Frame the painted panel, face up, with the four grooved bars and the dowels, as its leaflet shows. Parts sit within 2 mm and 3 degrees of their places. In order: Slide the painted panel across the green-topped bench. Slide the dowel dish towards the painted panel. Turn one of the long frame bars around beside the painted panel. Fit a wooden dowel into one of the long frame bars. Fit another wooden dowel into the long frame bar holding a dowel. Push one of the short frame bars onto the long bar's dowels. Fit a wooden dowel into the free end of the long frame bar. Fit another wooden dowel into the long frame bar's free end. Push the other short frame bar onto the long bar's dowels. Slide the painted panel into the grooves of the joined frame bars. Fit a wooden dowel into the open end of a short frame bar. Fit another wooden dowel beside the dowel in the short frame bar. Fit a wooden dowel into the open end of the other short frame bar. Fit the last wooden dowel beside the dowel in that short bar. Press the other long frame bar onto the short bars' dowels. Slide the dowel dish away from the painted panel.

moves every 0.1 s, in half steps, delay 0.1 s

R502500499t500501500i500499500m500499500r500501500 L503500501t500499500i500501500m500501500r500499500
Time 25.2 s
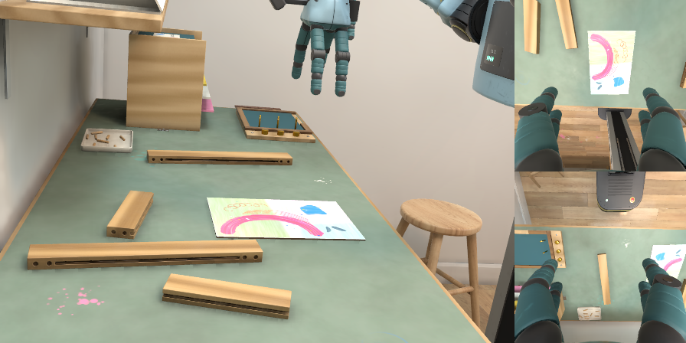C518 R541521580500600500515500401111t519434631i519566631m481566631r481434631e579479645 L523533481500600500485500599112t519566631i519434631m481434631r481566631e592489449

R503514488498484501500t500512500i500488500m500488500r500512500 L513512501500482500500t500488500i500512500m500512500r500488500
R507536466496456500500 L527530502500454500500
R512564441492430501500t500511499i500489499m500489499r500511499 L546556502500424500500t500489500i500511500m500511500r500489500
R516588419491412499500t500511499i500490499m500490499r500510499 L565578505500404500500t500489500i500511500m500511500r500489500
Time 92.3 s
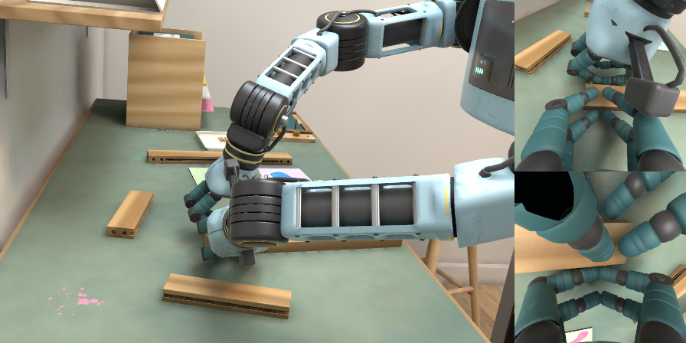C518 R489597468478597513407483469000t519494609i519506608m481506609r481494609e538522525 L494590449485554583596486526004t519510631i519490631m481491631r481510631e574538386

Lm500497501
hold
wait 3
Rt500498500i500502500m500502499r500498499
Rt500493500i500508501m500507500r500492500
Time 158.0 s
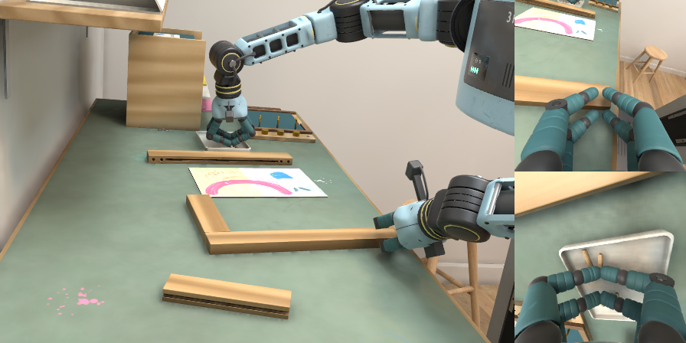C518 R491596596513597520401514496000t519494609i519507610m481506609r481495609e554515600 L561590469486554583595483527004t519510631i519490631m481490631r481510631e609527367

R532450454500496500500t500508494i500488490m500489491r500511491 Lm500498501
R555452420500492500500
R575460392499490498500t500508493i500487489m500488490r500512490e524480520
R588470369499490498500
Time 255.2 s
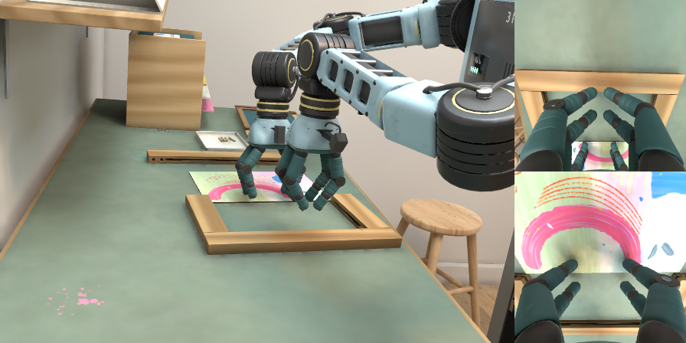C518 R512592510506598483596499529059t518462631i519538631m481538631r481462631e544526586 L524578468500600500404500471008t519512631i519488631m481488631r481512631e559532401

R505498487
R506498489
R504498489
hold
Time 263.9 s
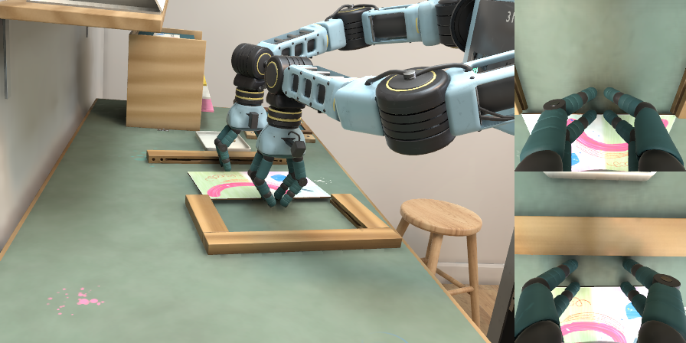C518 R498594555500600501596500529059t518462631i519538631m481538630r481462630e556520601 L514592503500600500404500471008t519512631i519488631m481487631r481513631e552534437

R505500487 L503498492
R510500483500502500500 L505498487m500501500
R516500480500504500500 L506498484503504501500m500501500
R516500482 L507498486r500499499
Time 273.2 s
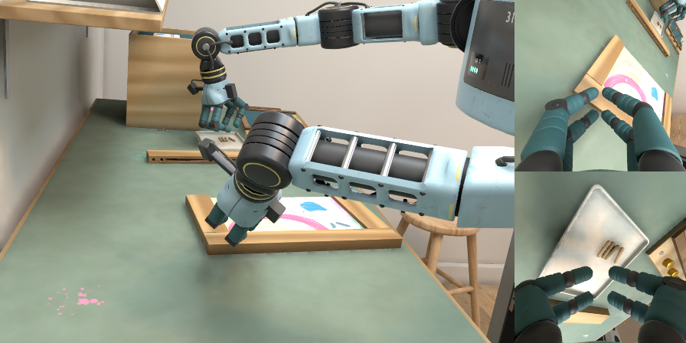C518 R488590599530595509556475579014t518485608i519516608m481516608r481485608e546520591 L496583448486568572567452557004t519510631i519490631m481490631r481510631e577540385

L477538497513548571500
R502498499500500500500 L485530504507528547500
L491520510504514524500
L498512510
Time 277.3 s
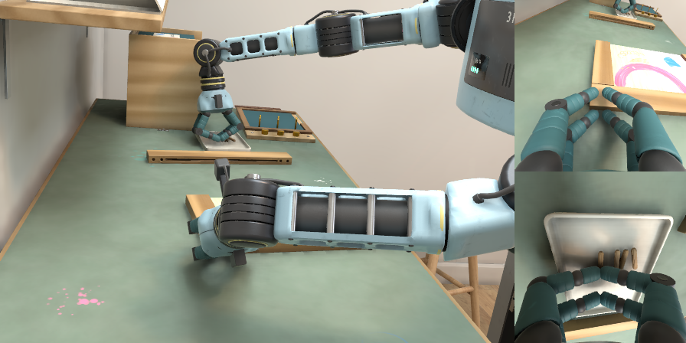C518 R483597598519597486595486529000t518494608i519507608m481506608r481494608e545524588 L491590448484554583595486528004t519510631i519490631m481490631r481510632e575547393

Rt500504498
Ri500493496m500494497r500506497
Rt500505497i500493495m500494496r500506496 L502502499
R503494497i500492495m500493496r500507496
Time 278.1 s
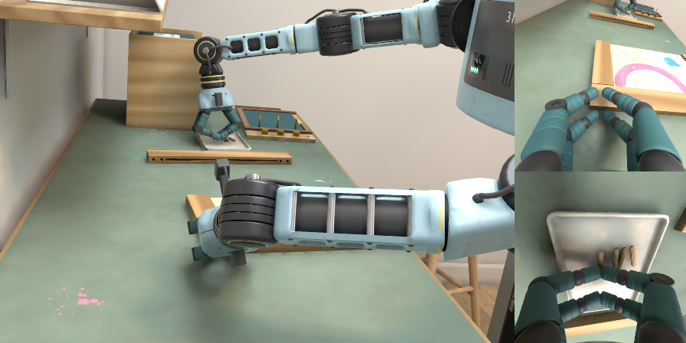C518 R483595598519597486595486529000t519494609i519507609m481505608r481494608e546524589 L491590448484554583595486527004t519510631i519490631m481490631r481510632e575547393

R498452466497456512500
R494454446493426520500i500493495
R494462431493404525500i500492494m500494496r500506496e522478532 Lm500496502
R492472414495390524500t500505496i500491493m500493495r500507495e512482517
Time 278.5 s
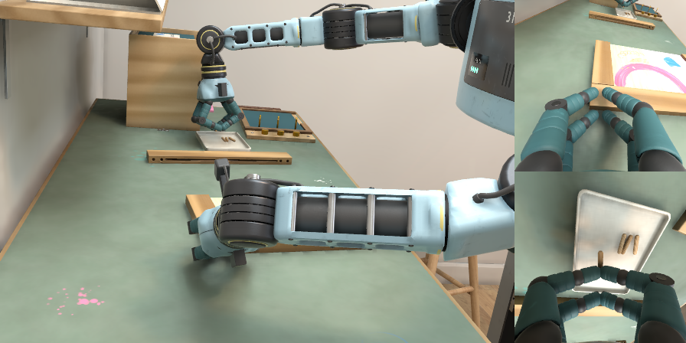C518 R483589593515598488585493552000t519494609i519507609m481505608r481494608e549521594 L491590448484554583595486528004t519510631i519490631m481490631r481510631e575547393

R491478402497386523500t500506496i500490492m500492494r500509494e505486507
R490484389499384522500t500507495i500489491m500491493r500510493e494490496
R488488381501382522500t500508494i500488489m500489491r500511491e488494488
R486492371502380521500t500508493i500487488m500488490r500511490e479498476
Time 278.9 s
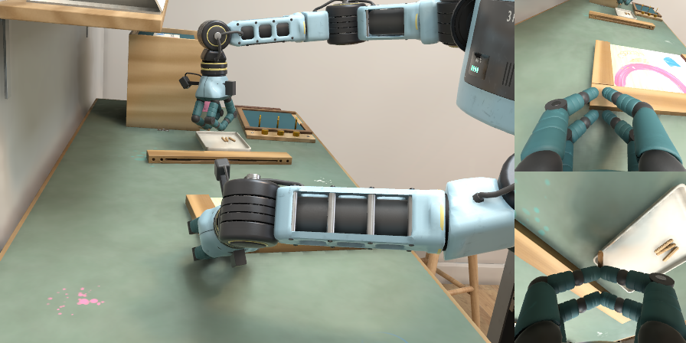C518 R480586578508600494540502592000t519494609i519507609m481505608r481495608e551518596 L491590448484554583595486528004t519510631i519490631m481490631r481510631e575546393

R485496367506380519500e469504463
R484500361507382517500
R483504359511382515500
R484508361513382514500
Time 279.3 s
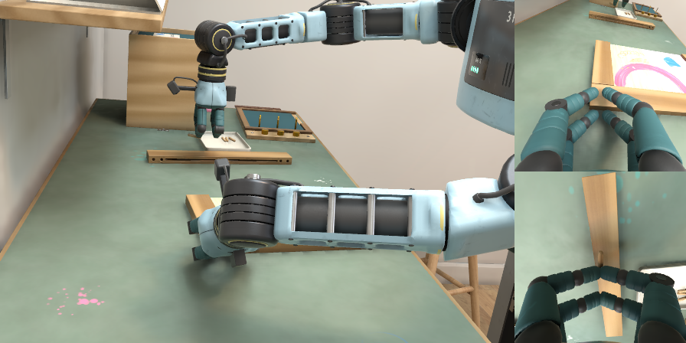C518 R478585558499600500476500597000t519494609i519507609m481505608r481495608e547518592 L491590448484554583595486528004t519510631i519490631m481490631r481510631e575546393

R485510363516382513500
R486514367517382510500
R489518372521382508500
R490524380525382507500
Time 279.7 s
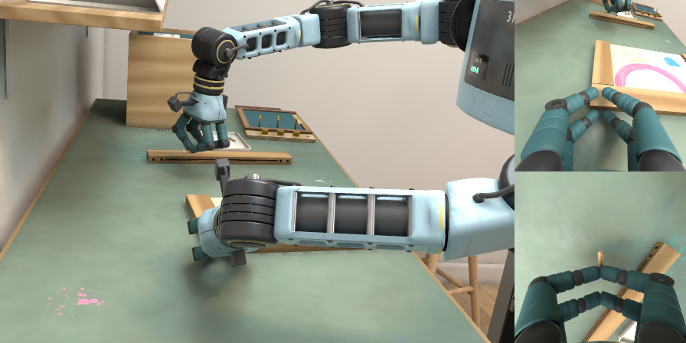C518 R475587536491599506423489563000t519494609i519507609m481505608r481495608e540519581 L491590448484554583595486528004t519510631i519490631m481490631r481510631e575546393

R492526390527382506500
R493530403528384503500 Lm500495501
R495532417528390503500
R498534435522420501500
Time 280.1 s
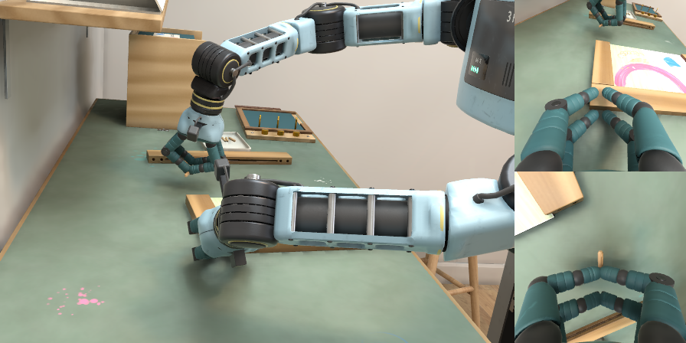C518 R473592519483598512402482503000t519494609i519507609m481505608r481495608e535520568 L491590448484553583595486527004t519510631i519490631m481490631r481510631e575546393

R501534452 Lm500495502
R503528471504480500500
R503522486t500506496i500490491m500492494r500508494
Rt500504498i500493494m500495497r500505497
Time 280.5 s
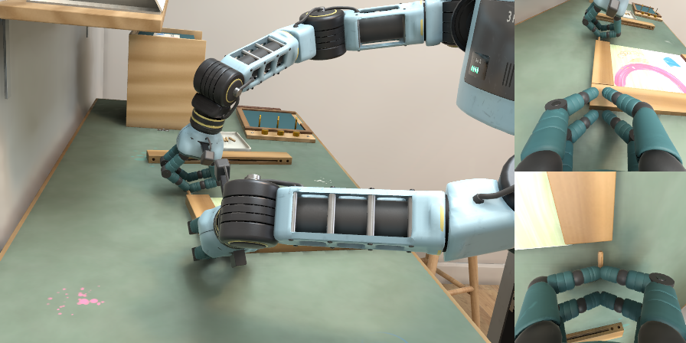C518 R473597512479597514405483474000t519494609i519507609m481505608r481495608e534522559 L491590448484553583595486527004t519510631i519490631m481490631r481510631e575546393

hold
Rm500495496r500505496
hold
hold
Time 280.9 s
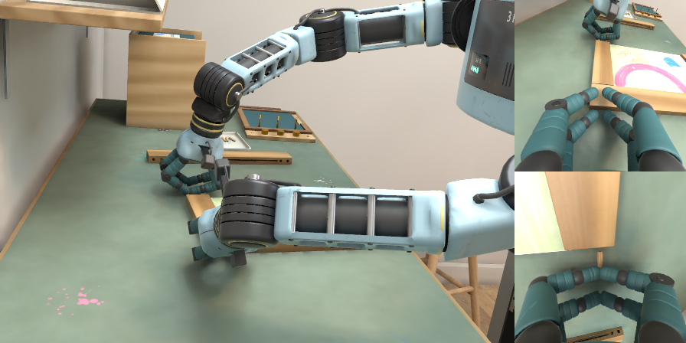C518 R473598511479597513405483474000t519494609i519506609m481506609r481494609e534523559 L491590448484553583595486527004t519510631i519490631m481490631r481510631e575546393

hold
hold
R501500502
hold
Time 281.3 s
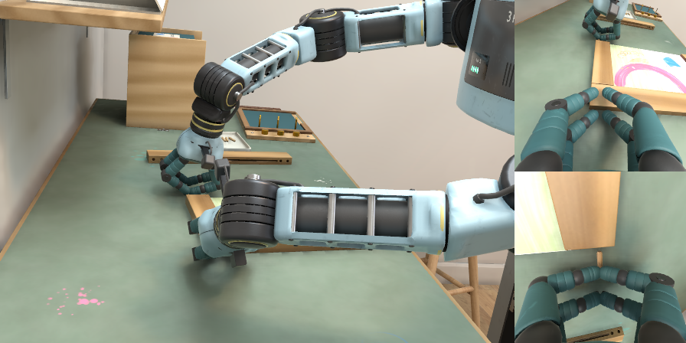C518 R473598511479597513405483474000t519494610i519506609m481506609r481494609e534523559 L491590448484553583595486527004t519510631i519490631m481490631r481510631e575546393

R502500504
hold
R501500502
hold
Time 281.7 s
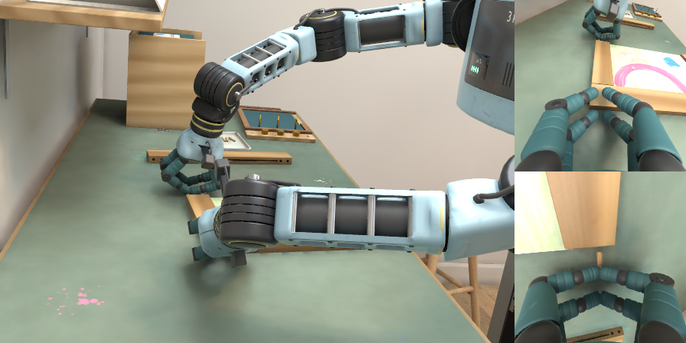C518 R473598512479597513405483474000t519494610i519506609m481506609r481494609e534523559 L491590448484553583595486527004t519510631i519490631m481490631r481510631e575546393

hold
R502494499500502500500 L501502502
R502488495
R502488495500504500500
R503492492
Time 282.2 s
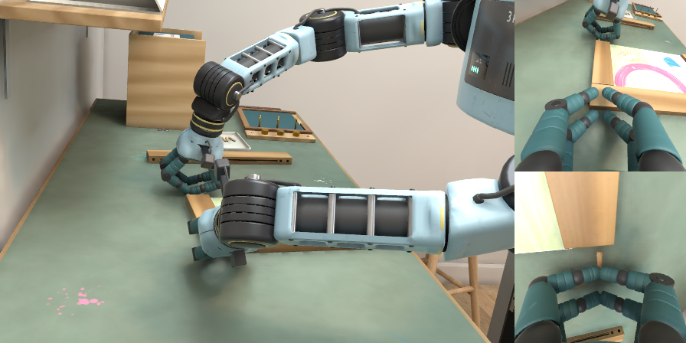C518 R473598512479597514405483475000t519494610i519506609m481506609r481494609e534523559 L491590448484553583595486527004t519510631i519490631m481490631r481510631e575546393

hold
hold
Rt500505496i501494496
hold
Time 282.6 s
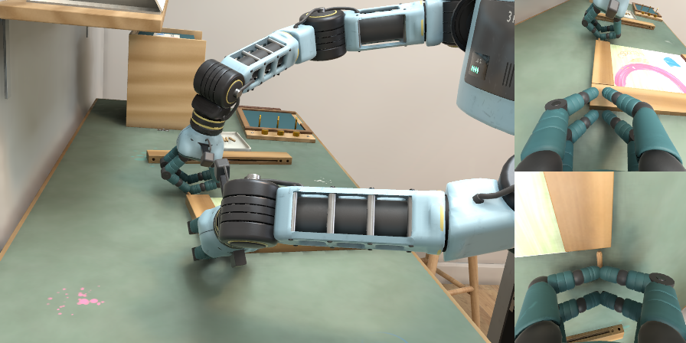C518 R473596511479597514404483476000t519494610i519506609m481506609r481494609e534522558 L491590448484553583595486528004t519510631i519490631m481490631r481510631e575546393

hold
R503498497
R505498491
R505498487
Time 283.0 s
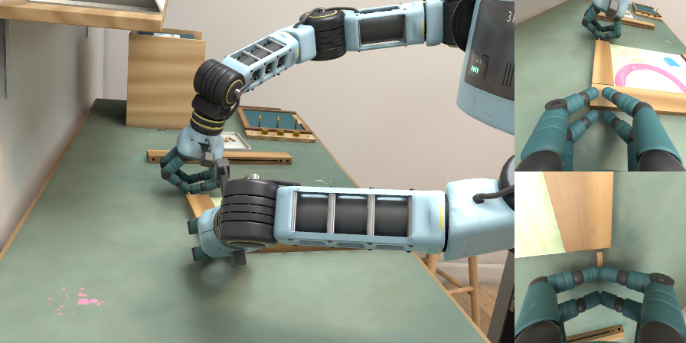C518 R473596510479597514404483476000t519494609i519506609m481506609r481494609e534522558 L491590448484554583595486528004t519510631i519490631m481490631r481510631e575546393

R506498484
R506498484
R507498486
hold
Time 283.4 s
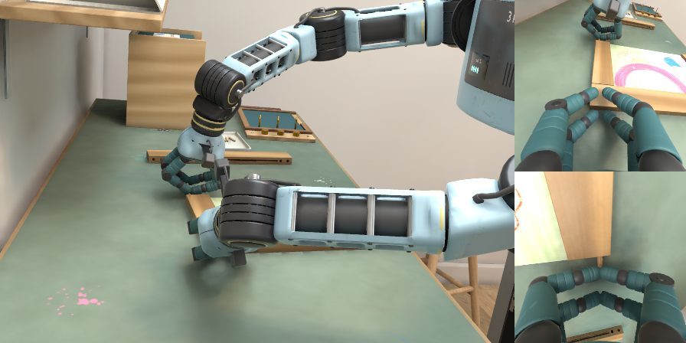C518 R474596508479597514404483476000t519494609i519506609m481506609r481494609e533522556 L491590448484554583595486528004t519510631i519490631m481490631r481510631e575546393

R504498494500502500500i501493495m500494496
Rt500506495i501492493m500493494r500507494 Lr500500501
Ri501490492m500492493r500508493
Rt500507493i501489491m500490492r500510492 Lm500494502
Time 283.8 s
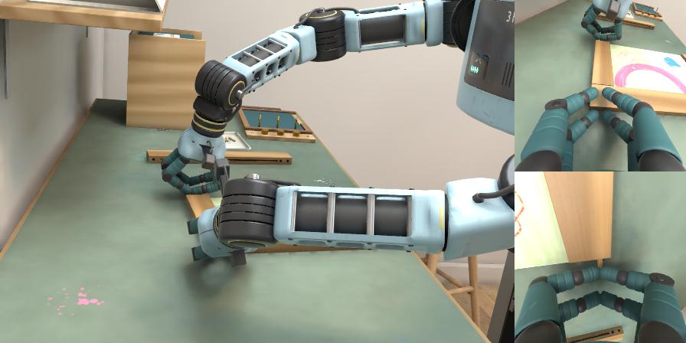C518 R474596507479597514404483477000t519494609i519507609m481506609r481494609e533522556 L491590448484554583595486528004t519510631i519490631m481490631r481510631e575546393

Rt500508493i501488490m500489491r500511491
Rt500509492i501487489
Ri501487489
Ri501487489m500489491
Ri501487489
Rt500507494i501490492m500491493r500509493
Rt500502498i500496498m500497498r500503498
Rt500499500i500501500m500501500r500499500
Rt500496500i500504500m500503500r500497500
Rt500494500i500506500m500505500r500495500
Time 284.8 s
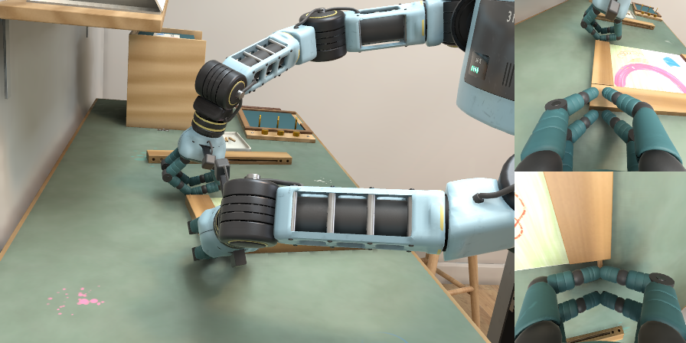C518 R474596507479597514404483477000t519493609i519507609m481507609r481493609e533522555 L491590448484554583595486527004t519510631i519490631m481490631r481510631e575546393

Rt500491500i500509500m500508500r500492500
Rm500508500r500493500
Rr500495500
hold
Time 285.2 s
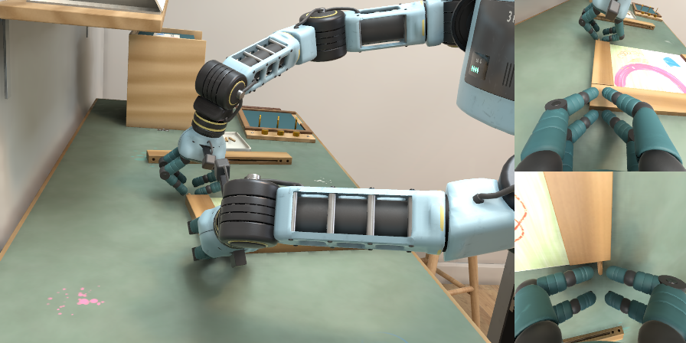C518 R474596507479597514404483477014t519484609i519515609m481514609r481486609e533522555 L491590448484553583595486527004t519510631i519490631m481490631r481510631e575546393

Lr500501500
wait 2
R502500504
R498498516
R493498529499498503500
R485500530493496505500
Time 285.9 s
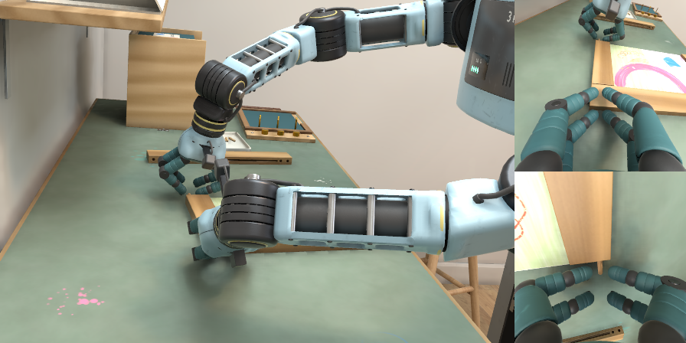C518 R474596507479597514404483477016t519484609i519516609m481516609r481484609e533522556 L491590448484554583595486528004t519510631i519490631m481490631r481511631e575546393

R480504524488494512500 Lr500499500
R474506511482494514500
R473508503479492518500
R472508497477492518500
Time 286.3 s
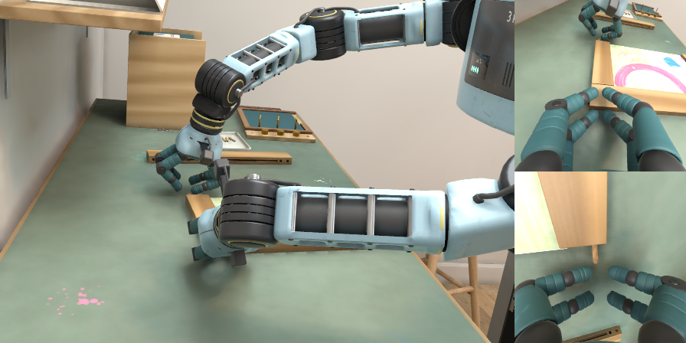C518 R471597511475596509406477475016t519484609i519516609m481516609r481484609e534523561 L491590448484554583595486528004t519510631i519490631m481490631r481510631e575546393

R474508496479490518500
R481504497485494515500
R490502498
hold
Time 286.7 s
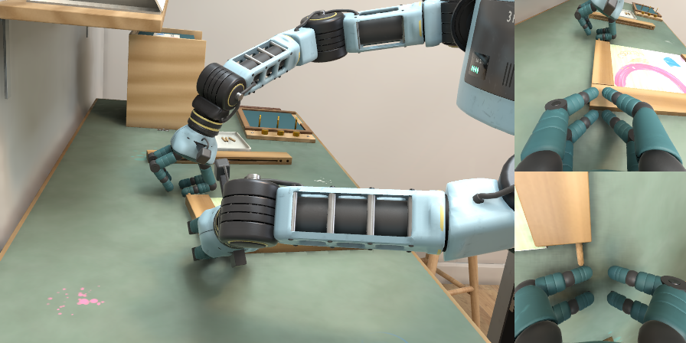C518 R466598510466594497409466474016t519484609i519516609m481516609r481484609e535524565 L491590448484554583595486528004t519510631i519490631m481490631r481510631e575546393

hold
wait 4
R500502500 Lm500494503
hold
hold
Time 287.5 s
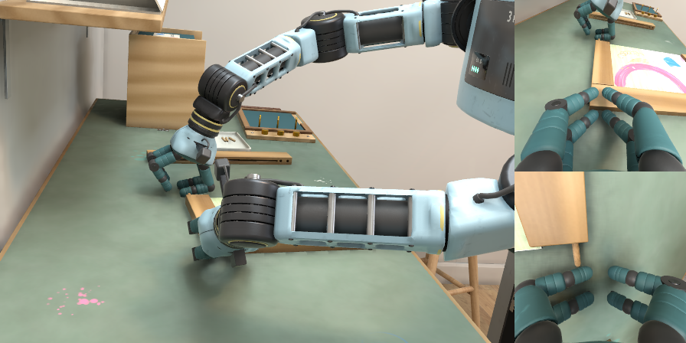C518 R466598510464593496410464475016t519484609i519516609m481516609r481484609e536524566 L491590448484554583595486528004t519510631i519490631m481490631r481510631e575546393

Lm500494502
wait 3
R502502499500498500500 L502502504
R502502495 L501502506
R504502489t500499501
R504500485 L499502509m500494501
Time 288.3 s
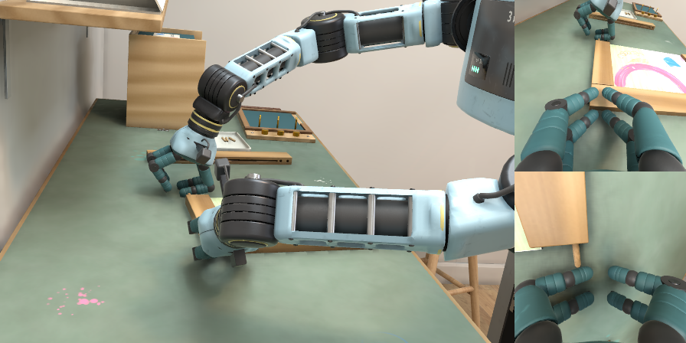C518 R466598510464593495410464474015t519485609i519516609m481516609r481484609e536524566 L491590448484554583595486528004t519510631i519490631m481490632r481510631e575546393

R506500484 L499502509
R507500482 L498502512r500501500
R508500479 L498502512
R508500477t500498501 L497502514m500495502
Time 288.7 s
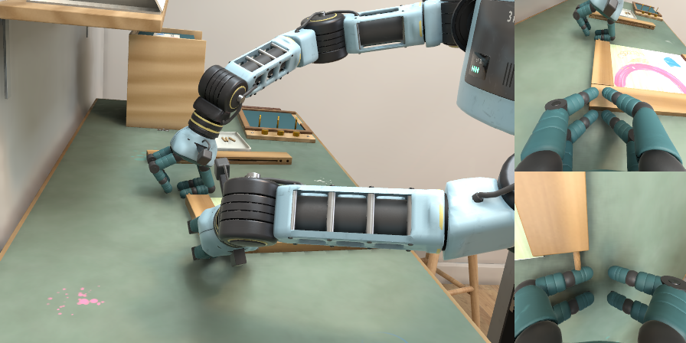C518 R466598508464593495410464474015t519485609i519516609m481516609r481484609e535524565 L491590449484554583595486528004t519510631i519490631m481489631r481509631e575546393

R509500475 L498502516
R508500473t500498502 L497502519
R510502472t500498502
L498502520
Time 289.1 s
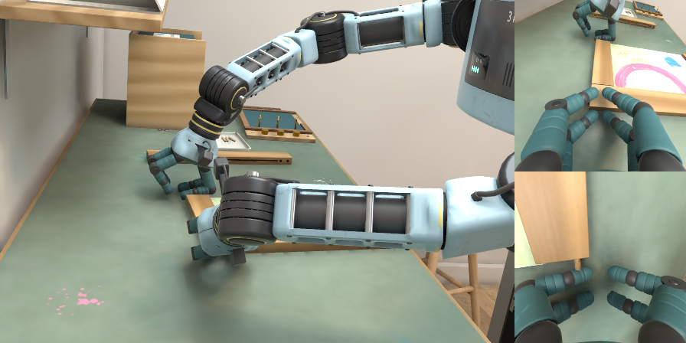C518 R467598506464593495411464473016t518484609i519516609m481516609r481484609e535525564 L491590449484555582595486528004t519510631i519490631m481490631r481510630e574546393

Lm500495503r500501502
hold
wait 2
R504502489t500497502 L500502511
R502502499 L503502501
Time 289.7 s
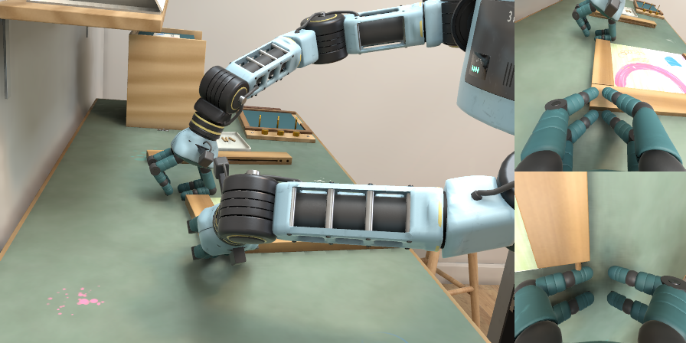C518 R467598505464593495411464473015t518484609i519516609m481516609r481484609e535525563 L491590449484555582595486528004t519510631i519490631m481490631r481510631e574546393

R500502511 L504502498r500502502
R497498523500508500500
R499478538494522496500 L504498498
R502458551487542490500 L504494498
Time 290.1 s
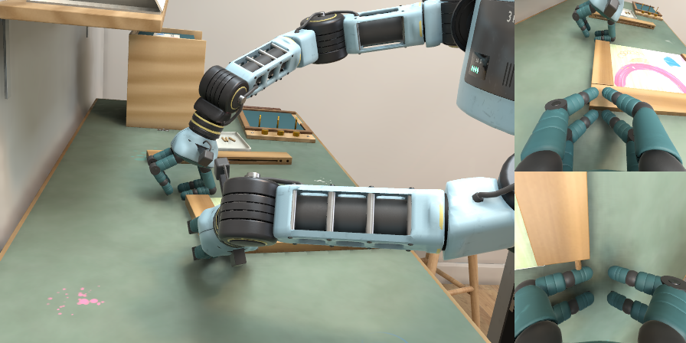C518 R467598506464593494410464473016t518484609i519516609m481516609r481484609e535525564 L491590448484554583595486527004t519510631i519490631m481490632r481510632e575546393

R509446568476568484500t500499500 L513492501
R518446582468592477500t500502499 L522494506r500500499
R524454603467608473500 L523500508m500500499r500499499
R527460619468618470500t500502499 L517506508m500503498
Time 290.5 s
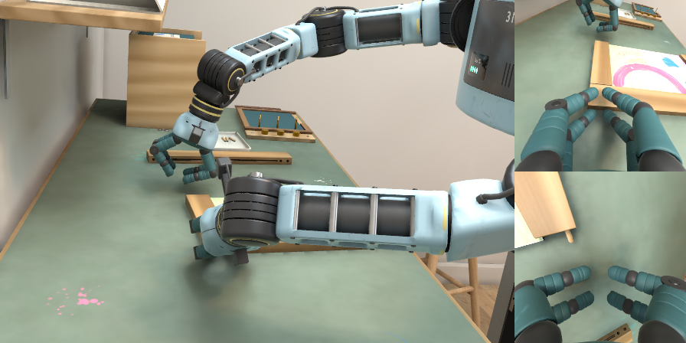C518 R467592515470595495405470505018t518482610i519516609m481516609r481484609e537522572 L492590448484554583595486528004t519510631i519490631m481486633r481511632e576546392

R530468635470622470500 Lm500504498
R531474648473622468500
R535480657477624466500 Lm500502499
R537486663481624465500 Lm500502500
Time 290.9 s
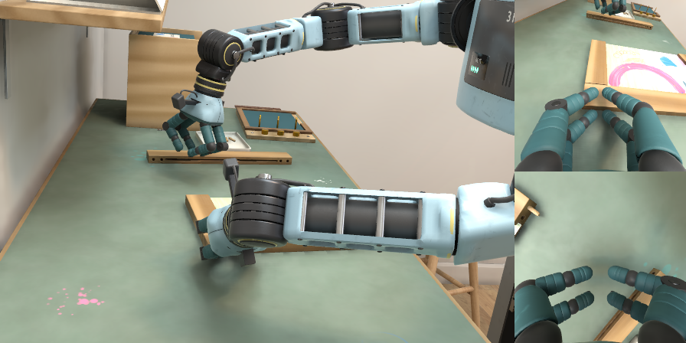C518 R471586532480598494420487559016t518484609i519516609m481516609r481484609e542520585 L494590449484554583595486528004t519510631i519490631m481488631r481510632e577547391

R538490664485624465500 Lm500502500
R536494665490624465500 L503502501m500502500
R534498662494624466500 Lr500500499
R534502655498624466500
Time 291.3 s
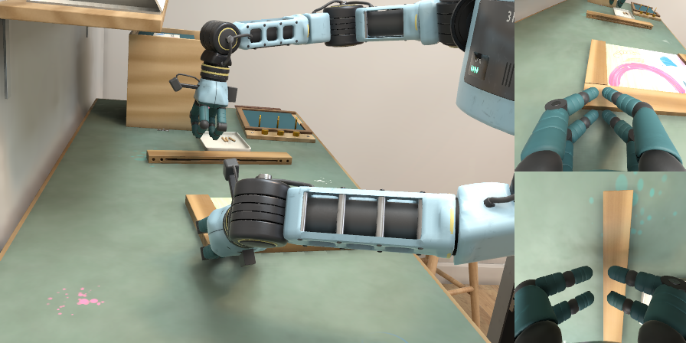C518 R477584557493599492473506596016t518484609i519516609m481516609r481484609e550519596 L494590449484554583595486528004t519510631i519490631m481490631r481510631e577547391

R534506644502624464500
R531510633507624465500
R526514617511622465500 Lr500500501
R524518601514616466500
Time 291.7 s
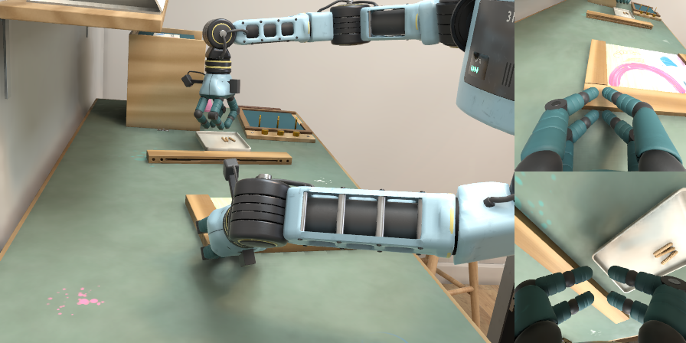C518 R483585584508599489548505587016t518484609i519516609m481516609r481484609e554519599 L494590449484554583595486528004t519510631i519490631m481491631r481510630e577547391

R518522577513596470500
R515524556512570477500
R510520535510540487500
Lm500499500
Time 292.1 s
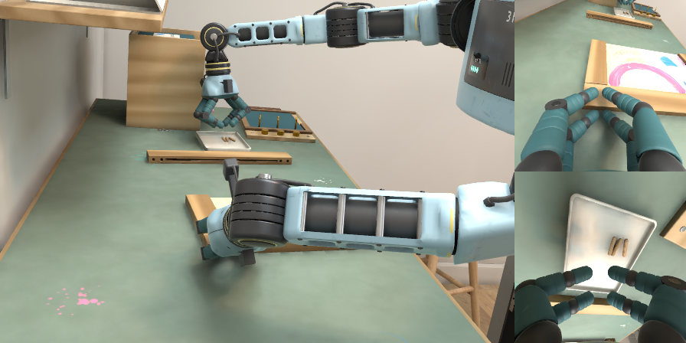C518 R486588598519597488587489548016t518484609i519516609m481516609r481484609e551520596 L494590449484554583595486528004t519510631i519490631m481491631r481510631e577547391

hold
hold
R502498499500500500500
hold
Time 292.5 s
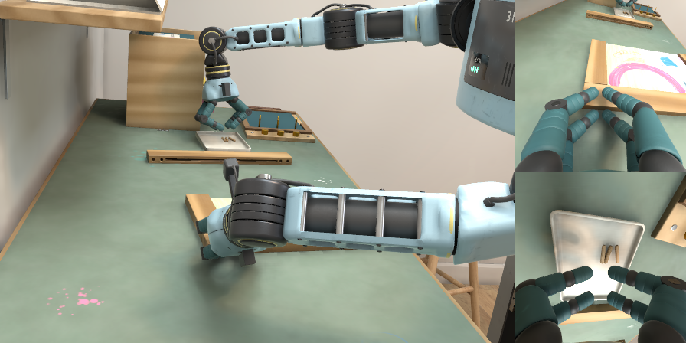C518 R486590600520597489590486541016t518484609i519516609m481516609r481484609e550521595 L494590449484554583595486528004t519510631i519490631m481491631r481510631e577547391

hold
Lm500499501
R503498497
Lm500498501
hold
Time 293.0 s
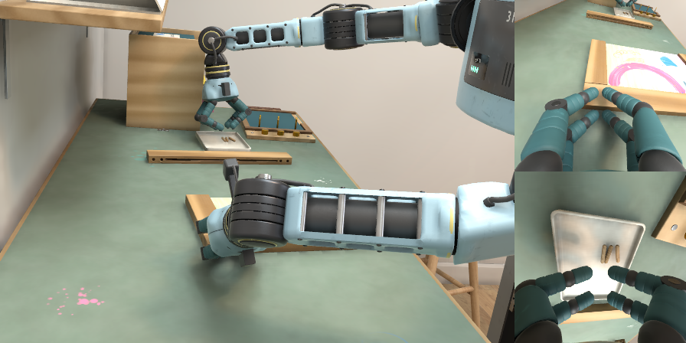C518 R486590600520597488590486541016t518484609i519516609m481516609r481484609e549521594 L494590449484554583595486528004t519510631i519490631m481491631r481510631e577547391

R504502498500502500500
R504516498500512500500
R503532497500522500500
R500536496500520500500
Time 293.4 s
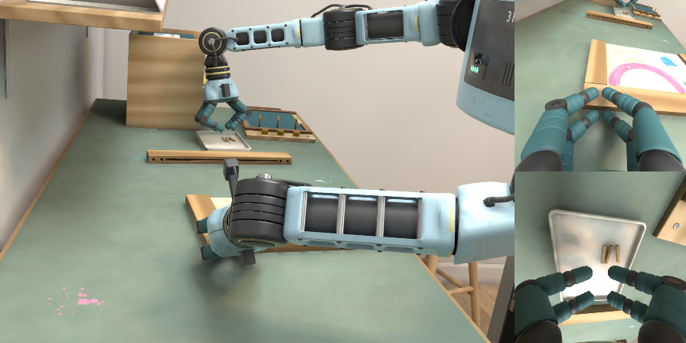C518 R486591600520597488591486538016t518484609i519516609m481516609r481484609e549521594 L494590449484554583595486528004t519510631i519490631m481491631r481510631e577547391

R498532496500514500500 Lm500498501
R498522496
R497514497 Lm500497501
R498508496501500502500
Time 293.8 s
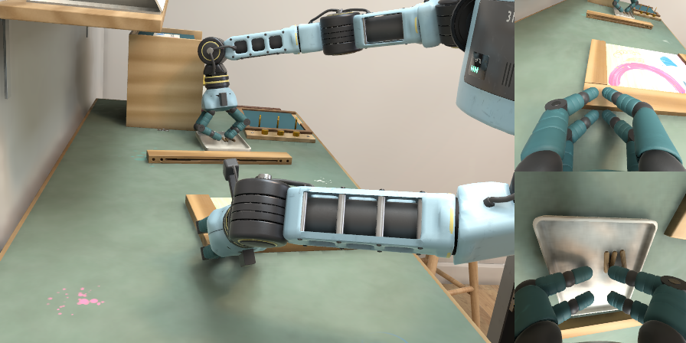C518 R486596600519597486594486531016t518484609i519516609m481516609r481484609e548523592 L494590449484554583595486528004t519510631i519490631m481491631r481510631e577547391

hold
hold
hold
hold
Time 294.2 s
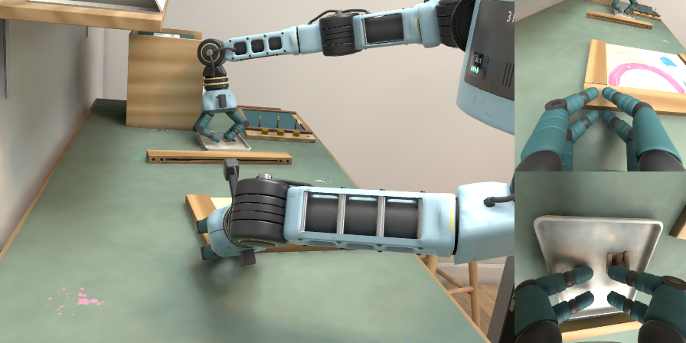C518 R485597599519597486594486531015t518485609i519516609m481516609r481484609e548524591 L494590449484554583595486528004t519510631i519490631m481490631r481510631e577547391

Rt500504501i500495500m500495500r500505500
hold
Rt500505500i500495500r500505500
Rt500505500i500495500m500495500r500505500
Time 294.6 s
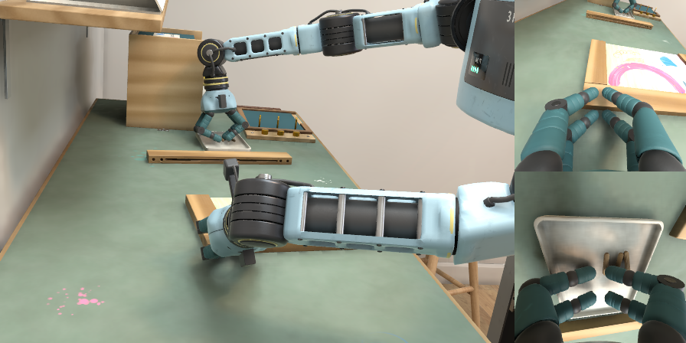C518 R485597599519597486594486531008t518488609i519512609m481512609r481488609e548524591 L494590449484554583595486528004t519510631i519490631m481490631r481510631e577547391

Rt500505500i500495500m500495500r500505500
Rt500505500i500495500r500505500
Rt500504500i500495500m500495500r500504500
Rt500501499i500498498m500498499r500502499 Lm500496502
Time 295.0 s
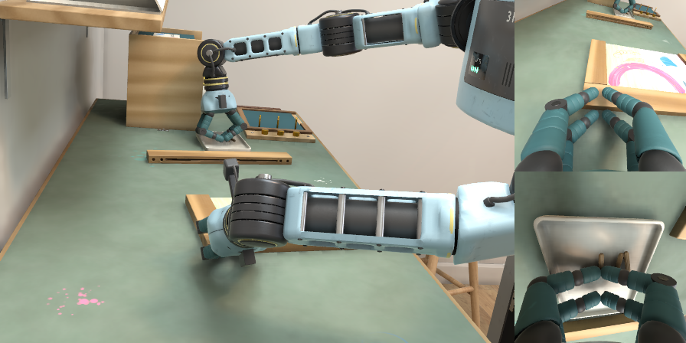C518 R485597599519597486594486531000t518494609i519508609m481508609r481493609e548524591 L494590449484554583595486528004t519510631i519490631m481490631r481510631e577547391

Rt500501498i500496496m500497497r500503497
Rt500503498i500495497m500496497r500504497
Rt500504498i500495497m500495497r500505497
Ri500494497r500505497
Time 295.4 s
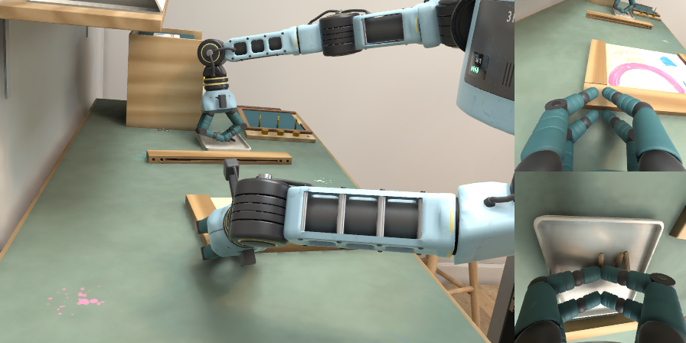C518 R485597599519597486594486531000t518494609i519507609m481507608r481494608e548524591 L494590449484554583595486528004t519510631i519490631m481490631r481510631e577547391

Ri500493496m500495497
R502498499t500504497i500493495m500494496r500506496
R502494499t500505496i500492494r500507495 Lm500496501
R502486499m500493495
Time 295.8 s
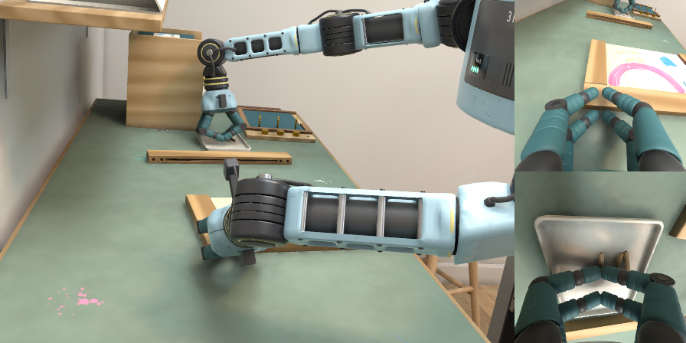C518 R485597599519597486594486531000t518494609i519507609m481506608r481495608e548524591 L494590449484554583595486528004t519510631i519490631m481490631r481510631e577547391

R502476499t500504497i500493495m500495496r500505496
R502466495500496500500
R501458482498480505500
R500454465496456511500
